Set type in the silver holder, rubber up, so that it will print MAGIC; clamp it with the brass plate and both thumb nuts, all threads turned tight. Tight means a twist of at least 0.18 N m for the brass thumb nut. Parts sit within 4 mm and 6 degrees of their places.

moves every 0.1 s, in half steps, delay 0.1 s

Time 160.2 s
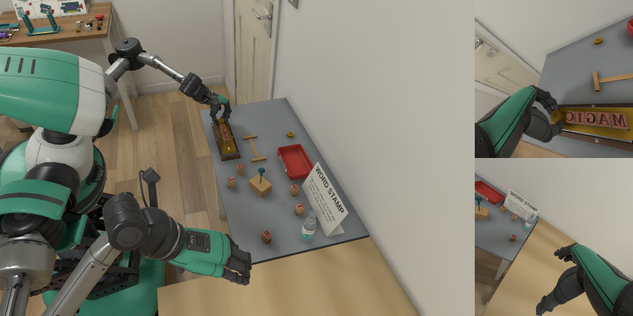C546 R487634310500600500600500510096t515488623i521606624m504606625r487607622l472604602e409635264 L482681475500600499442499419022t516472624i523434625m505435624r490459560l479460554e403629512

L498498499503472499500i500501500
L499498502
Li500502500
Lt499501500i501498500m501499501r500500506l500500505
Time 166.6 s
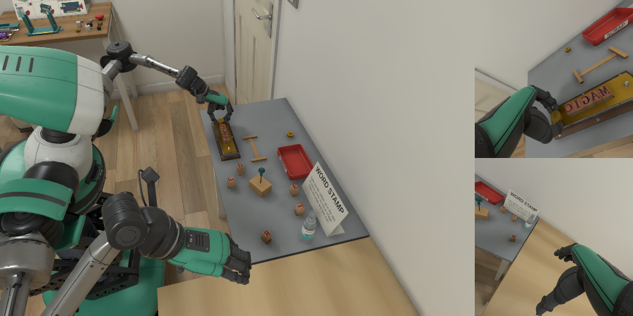C546 R487634310500600500600500510096t515488623i521606624m504606625r487607622l472604602e409636264 L482680475500600499415499448024t516472623i524433625m506433624r490460560l478460555e392633516

Re503504499 L500502500502400501500t499496500i500503500m500501501r500500504l500501504
L501498503504428501500t500491498i499505499m500504499r500499500l501500500
L500496500504466501500r500500497
Lt501493498m500503499r500500497
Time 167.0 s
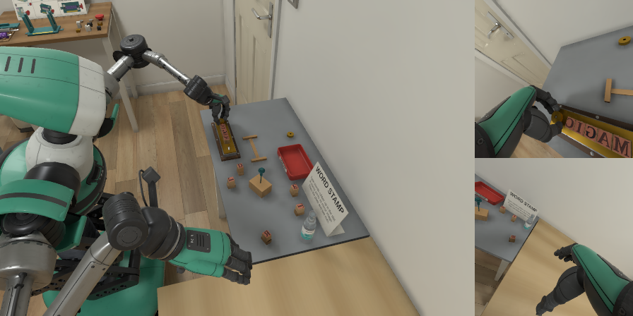C546 R487634310500600500600500510096t515488623i521606624m504606625r487607622l472604602e409636264 L482681475501600500452500412020t515470623i523436625m506435624r490459562l479460556e406628511

Lt501497500i500502500m500501501r500500497l500500498
Lt500499500i500501500m500500501
Lt501500500m500499500r499499499l500499499
Li500499500m500499500r500499501l500500501
Lr500500502
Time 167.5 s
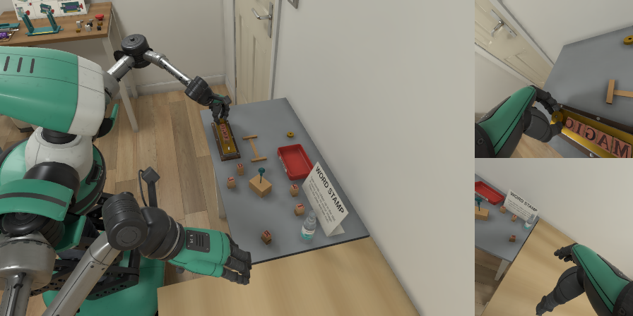C546 R487634310500600500600500510096t515488623i521606624m504606625r487607622l472604602e409636264 L482680475500600501452501412022t515471624i524435625m506434625r490459560l479460555e406627511

Lt500500501r500500502l500501502
Lr500501502
Lt500496500i500502500m500501500r500500502l501500502
L497500501t501490498i499505499m500504499r499500500l501500500
L497500501500502500500t501486496i499508498m500507498r500499497l501499498
L497500501
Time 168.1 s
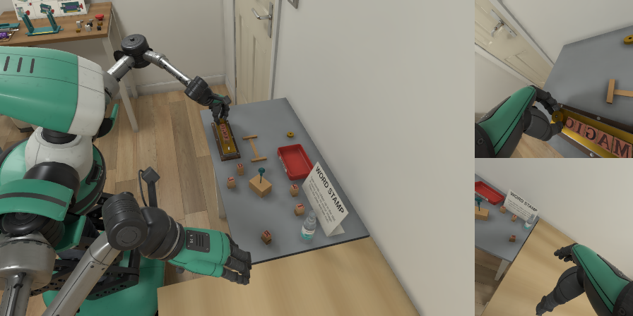C546 R487634310500600500600500510096t515488623i521606624m504606625r487607622l472604602e409636264 L482681475500600501452501412019t515470624i524436625m506436625r490459562l479460556e406628511

L497500501500502500500t501484495i499509498m500506498l500500498
Lt501481494i499510497m499507497r500499497l500500498
L499500502500506500500t502479492i498512496m499509496l500500498
L499500502500514500500t502476491i498513496m499510496r499499497l500499498
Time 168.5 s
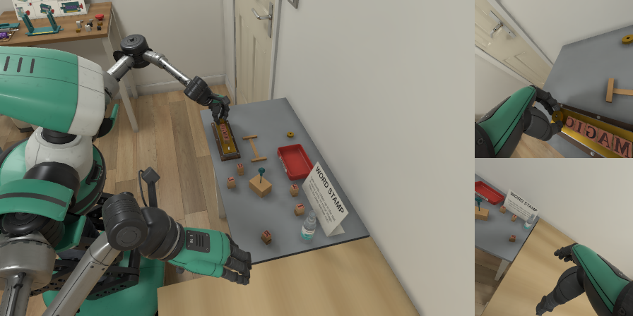C546 R487634310500600500600500510096t515488623i521606624m504606625r487607622l472604602e409636264 L482681475500600501449501414018t516469624i524436625m506437624r490458558l479460553e405628511

L499500502500522500500t502473489i497514495m500511495l500499498
L499500502500528500500t502472488i497515494
L499500502500532500500r500499499l500499499
L499498502500532500500
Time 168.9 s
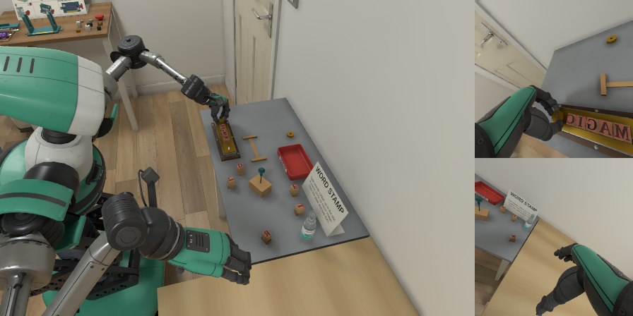C546 R487634310500600500600500510096t515488623i521606624m504606625r487607622l472604602e409636264 L482681475500600501434501425017t518468624i523436625m506438624r490457556l478459551e400630513

L500498500500532500500t498473489m500510496
L502498501498532499500
L502498501498532499500
L502498501500534500500t495473488
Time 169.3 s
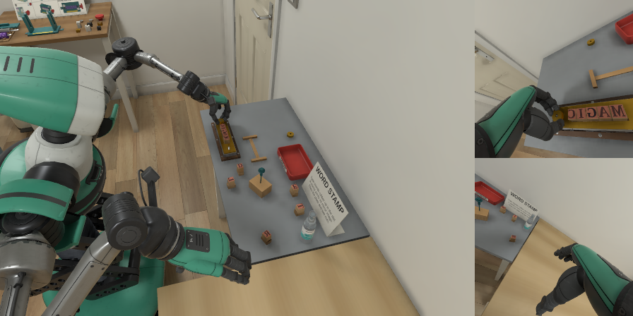C546 R487634310500600500600500510096t515488623i521606624m504606625r487607622l472604602e409636264 L482681476500600500418500442017t520468624i523435625m505439624r490457556l478458551e394632515

L503498499500530500500
L501498498499520497500t493473488
L501498498499514497500
L501498498500512500500
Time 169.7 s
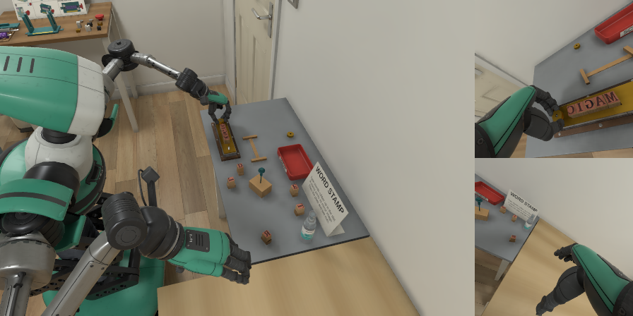C546 R487634310500600500600500510096t515488623i521606624m504606625r487607622l472604602e409636264 L482681476500600501410500456017t520468624i523435625m505439624r490457556l478458551e390634516

L500500500500496500500t492473488
hold
hold
Lt491473488m501509496
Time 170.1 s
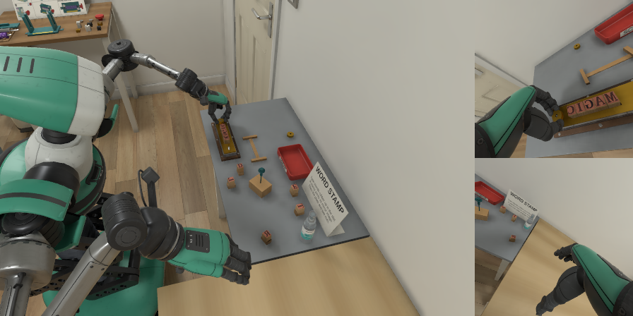C546 R487634310500600500600500510096t515488623i521606624m504606625r487607622l472604602e409636264 L482681476500600501411501454017t519468624i523435625m505438624r490457556l478458551e390634516

hold
Lt495485495i500509497m500505498
Lt500498500i500501500m500501500
Lt500501500i500499500m500499500
Lt500501500i499498500m500498500
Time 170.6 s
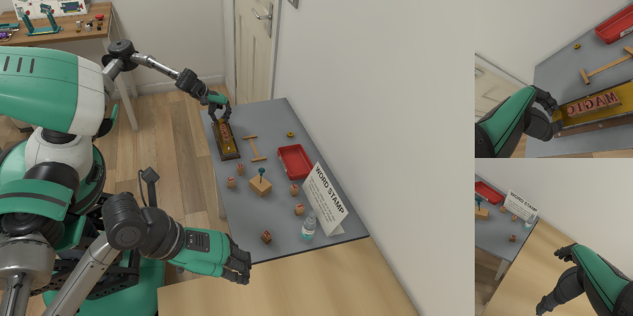C546 R487634310500600500600500510096t515488623i521606624m504606625r487607622l472604602e409636264 L482681476500600501411501454019t519470624i523434625m505438624r490457556l478458551e390634516

Lt500501500i499498500m500497500
Lt500502500i500497500m500497500
Lt498507500i500495500m500493500r500501502l500501501
Lt496507500i501496500m501494501r500502506l500500503
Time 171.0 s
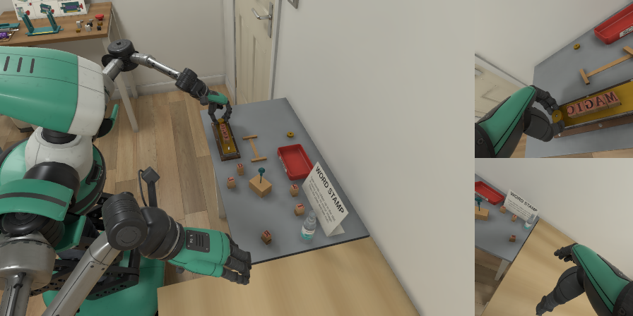C546 R487634310500600500600500510096t515488623i521606624m504606625r487607622l472604602e409636264 L482681476500600501411500454024t520472624i523431625m505435624r490457556l478458551e390634516

Lt496505500i501499500r500501504l500501504
Li501500500r500503504l501503504
L500488500t499500500r500502504l501502505
L500466500
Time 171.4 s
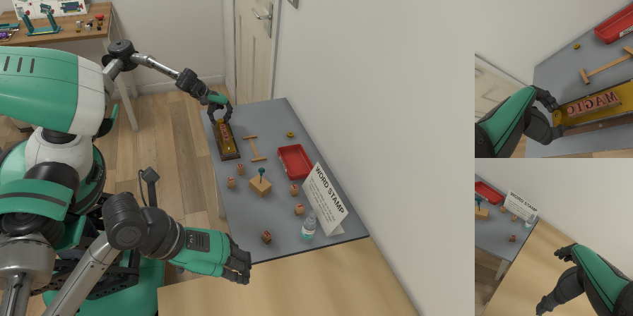C546 R487634310500600500600500510096t515488623i521606624m504606625r487607622l472604602e409636264 L482681476500600500411500454034t516478624i524429625m506429625r490460562l478461556e390634516

L512454496500502500500t499501500i500498500m500498500
L539458490500504500500r500500502l500500501
L570472488499506502500r500499501
L592486483500510500500t500501500r500499501e574470475
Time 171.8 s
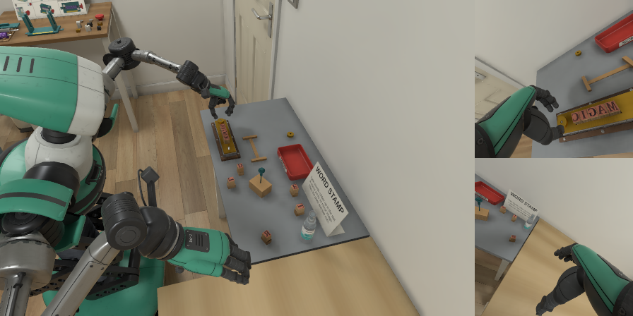C546 R487634310500600500600500510096t515488623i521606624m504606625r487607622l472604602e409636264 L487672475500600500410500456037t515479624i524427625m506428625r490461565l478461559e398630514

L601496482500510500500e577472465
L604498481500510500500e579478460
L604500481499510497500
L604500481499510497500
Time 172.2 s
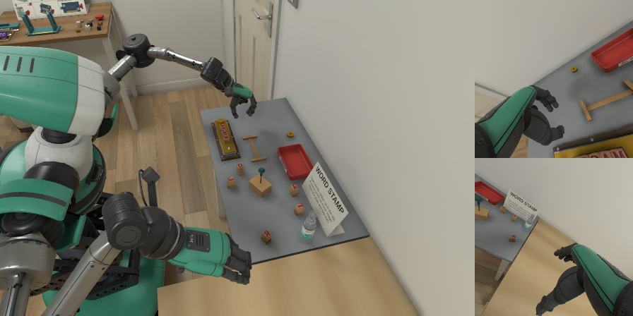C546 R487634310500600500600500510096t515488623i521606624m504606625r487607622l472604602e409636264 L509671471499600500407499463037t515479624i524427625m506427625r490460566l478461559e415625506

L606500481501510498500
L606500479501510498500e575500435
L604504481499510497500e571502429
L597512482499510496500
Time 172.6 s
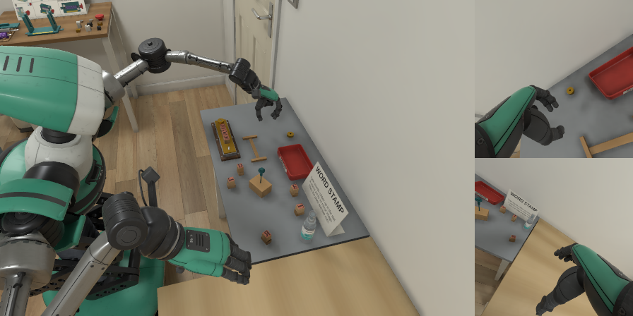C546 R487634310500600500600500510096t515488623i521606624m504606625r487607622l472604602e409636264 L532671466498600500405498470037t515479624i524427625m506427625r490460566l478461559e432625491

L583524486501510496500
L563536490501508498500
L540542495501506498500
L518534498
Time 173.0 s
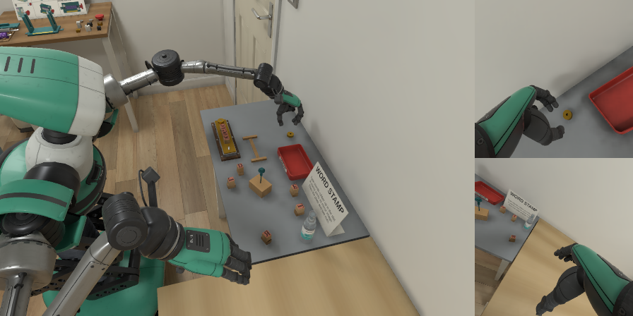C546 R487634310500600500600500510096t515488623i521606624m504606625r487607622l472604602e409636264 L548677463499600499403498477037t515479624i524427625m506427625r490460566l478461559e442631478

L504522501
L499514502
L499508502
L500506500
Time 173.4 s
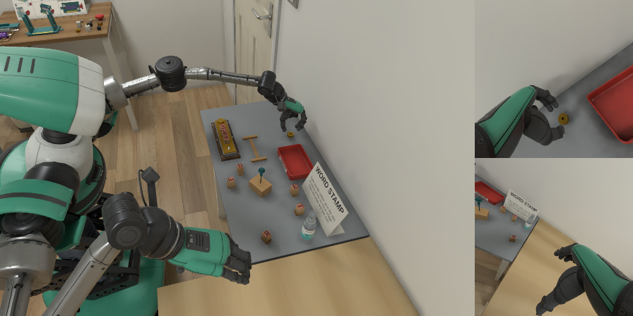C546 R487634310500600500600500510096t515488623i521606624m504606625r487607622l472604602e409636264 L549682463500600500403499477037t515479624i524427625m506427625r490460566l478461559e442633478

hold
hold
hold
L500500500
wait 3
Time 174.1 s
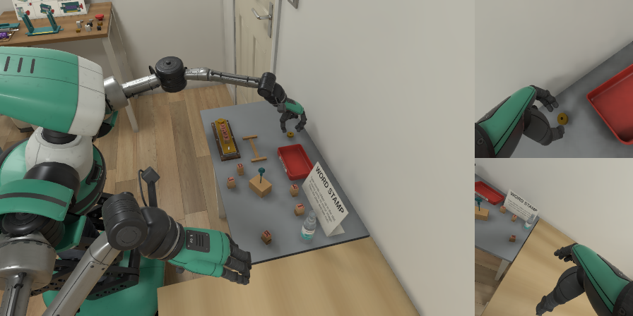C546 R487634310500600500600500510096t515488623i521606624m504606625r487607622l472604602e409636264 L549683463500600500403500477037t515479624i524427625m506427625r490460566l478461559e442633478

L497506497
L496514492
L498518495
L500514500
L500510500
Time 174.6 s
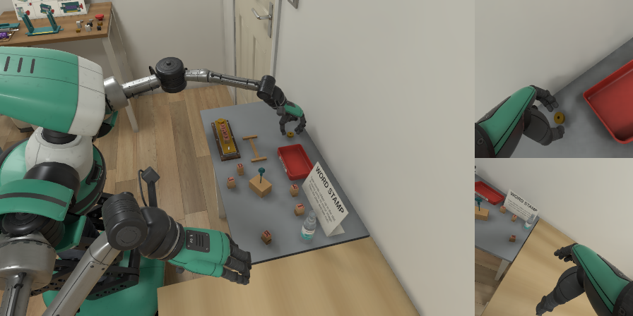C546 R487634310500600500600500510096t515488623i521606624m504606625r487607622l472604602e409636264 L549686462500600500403500478037t515479624i524427625m506427625r490460566l478461559e442634479

L498508499
hold
hold
hold
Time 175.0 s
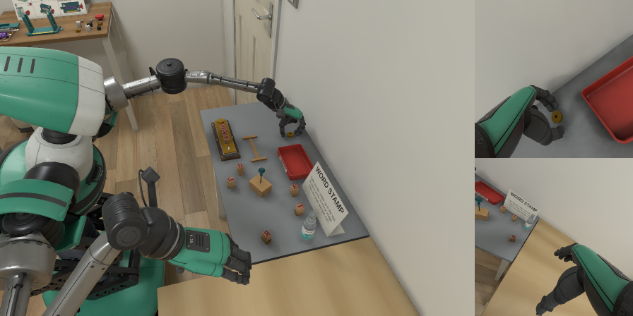C546 R487634310500600500600500510096t515488623i521606624m504606625r487607622l472604602e409636264 L549687462500600500403500478037t515479624i524427625m506427625r490460566l478461559e442635479

Lt500495500i500504500m500505500
hold
Li500504500m500505500
Lt500496500i500504500m500505500
Lt500496500i500504500m500505500
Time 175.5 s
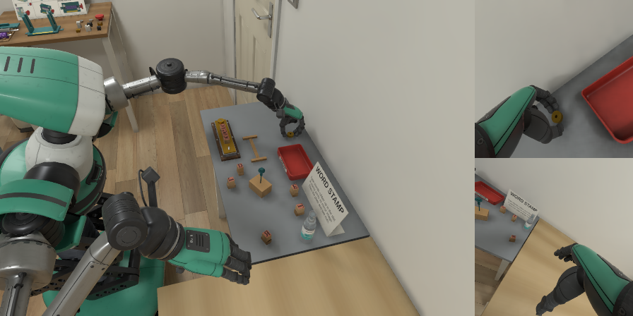C546 R487634310500600500600500510096t515488623i521606624m504606625r487607622l472604602e409636264 L549687462500600500403500478028t515475624i524431625m506433625r490460566l478461559e442635479

Li500504500m500505500
Lt500496500i500504500m500505500
Lt500501500i500504500m500499500
L500500500i500502500m500499500
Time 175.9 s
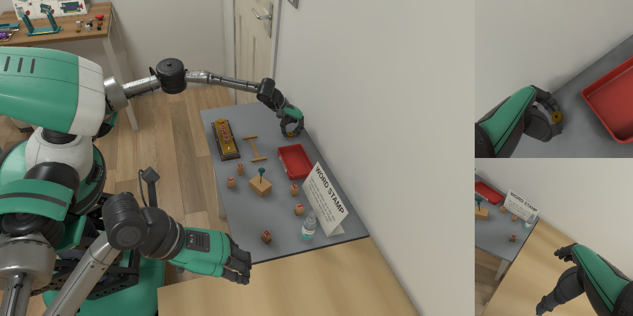C546 R487634310500600500600500510096t515488623i521606624m504606625r487607622l472604602e409636264 L549687462500600500403500478021t515472625i524435625m506437626r490460566l478461559e442635479

Lt500494498m500503498
Lt501487497i499503499m500507498r500500497l501499498
Lt501490498i499502499m500505499
L500486500500498500500t501491498i499504499m500505499r500500497l501499497
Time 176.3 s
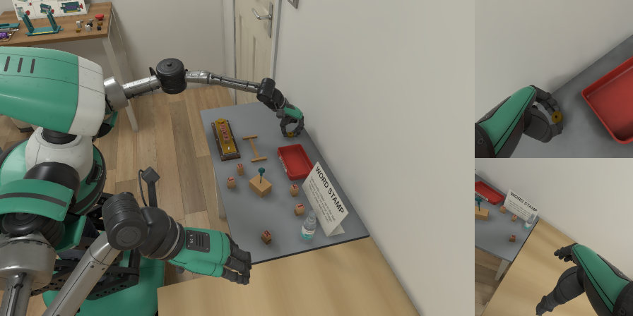C546 R487634310500600500600500510096t515488623i521606624m504606625r487607622l472604602e409636264 L549687462500600500403500478020t515471624i524436625m506437625r490460564l479461558e442635479

L498462499500496500500t500491498m500506498r500500497e496480499
L487440495501490498500l500500498e491462508
L464428488500480500500r500500497l500500498
L438438479500472500500l500500498
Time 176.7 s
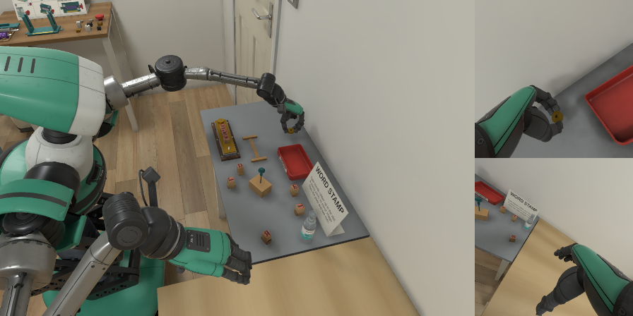C546 R487634310500600500600500510096t515488623i521606624m504606625r487607622l472604602e409636264 L547679461500600500404500472019t516471624i523436626m506438626r490460561l479460555e440628481

L415458471500470500500t500489497i499505498r500499497l500499498
L399480468499468502500t500488497i499506498m499507497l500499498
L394492464499468502500t500486496r500499498l500499498e465472534
L393498461501468503500r500499498l500499498e473474523
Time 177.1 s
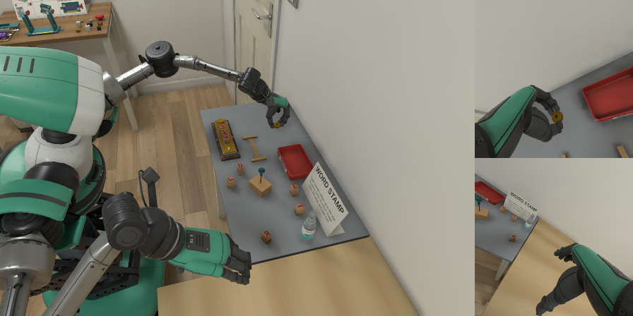C546 R487634310500600500600500510096t515488623i521606624m504606625r487607622l472604602e409636264 L528671455501600499413501451019t516471624i523436625m506438625r490459558l478459553e432622490

L391500461501468503500m500507497e476480519
L394502464499468504500r500499499e485490514
L398500465499468504500e490490505
L407502468501472504500e493488502
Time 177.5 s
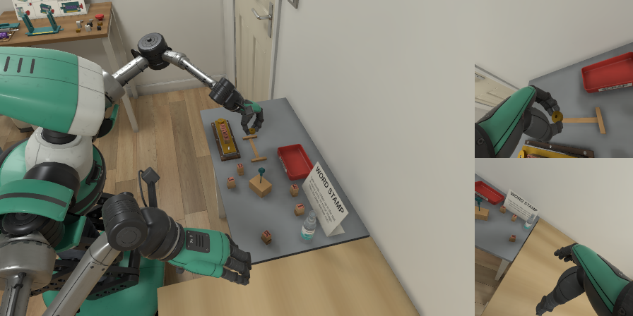C546 R487634310500600500600500510096t515488623i521606624m504606625r487607622l472604602e409636264 L506671447501600499427501432019t516470624i523436625m506438625r490458556l478458551e427618494

L419506472501476503500e499492497
L439510479501482503500e501496496
L465512486499488502500
L486514493
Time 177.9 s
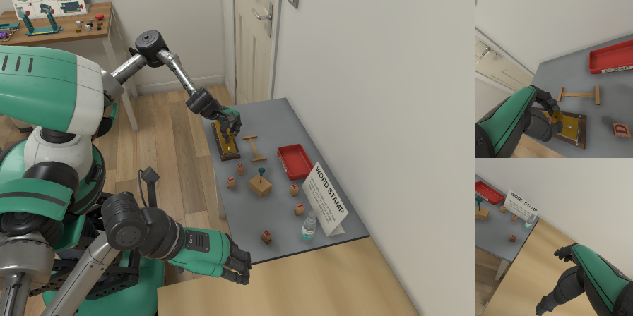C546 R487634310500600500600500510096t515488623i521606624m504606625r487607622l472604602e409636264 L491672442501600500439501421019t516470624i523436625m506438625r490458556l478458551e427617493

L494510498499498502500t499489497i500505499m500506498r499499499
L498508499t499491498i500504499m500505498
hold
L500502500
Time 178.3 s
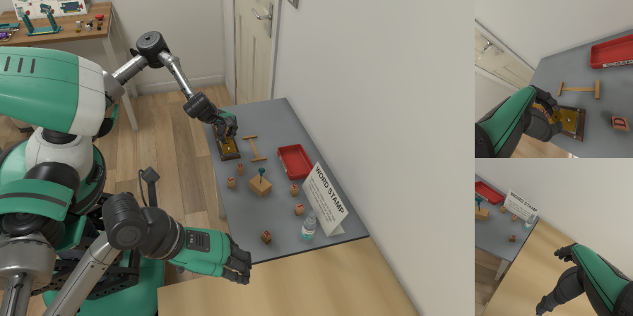C546 R487634310500600500600500510096t515488623i521606624m504606625r487607622l472604602e409636264 L489675441500600500440500420019t515471624i524436625m506438626r490457556l478458551e428618493

hold
hold
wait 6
L501500498
L502502494501500503500
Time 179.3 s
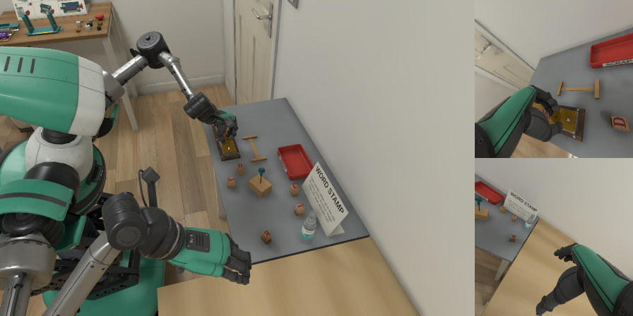C546 R487634310500600500600500510096t515488623i521606624m504606625r487607622l472604602e409636264 L490675441500600500440500420019t515471624i524437625m506438625r490457556l478458551e428618493

L503502491
L504504489501500503500
L503506491501500503500
L503506492
